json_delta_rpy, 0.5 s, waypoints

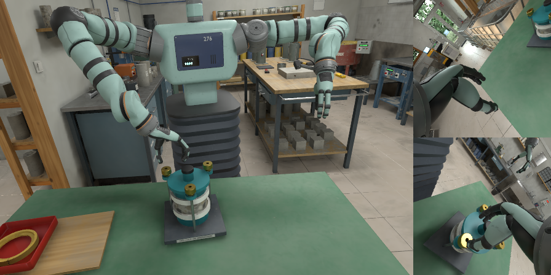R 430 -150 208, 1 -1 -100, 1 100 -1, 55, tips 13 6 104, 20 73 106, 5 73 105. L 422 312 302, 0 0 -100, -94 33 0, 56, tips 13 -5 105, 21 -73 106, 6 -73 105. Base. Camera 1098 -128 574, -90 11 -42, 16 99 -7

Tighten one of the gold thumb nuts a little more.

{"right": {"position": {"x": 0.4, "y": -21.6, "z": -2.2}, "rotation": {"roll": 0.1, "pitch": 0.9, "yaw": 18.2}, "grip": 0.67, "thumb": {"thumb_x": 0.1, "thumb_y": 0.5, "thumb_z": -0.1}, "index": {"index_x": 0.0, "index_y": 0.2, "index_z": 0.0}, "middle": {"middle_x": 0.0, "middle_y": 0.0, "middle_z": 0.1}}, "left": {"position": {"x": 0.1, "y": 0.3, "z": -0.2}, "grip": 0.70, "thumb": {"thumb_x": 0.0, "thumb_y": 0.1, "thumb_z": 0.0}, "index": {"index_x": -0.1, "index_y": 0.4, "index_z": 0.0}, "middle": {"middle_x": -0.1, "middle_y": -0.1, "middle_z": -0.1}}, "base": {"forward": 0.0, "left": -0.1, "turn_left": 0.0}}
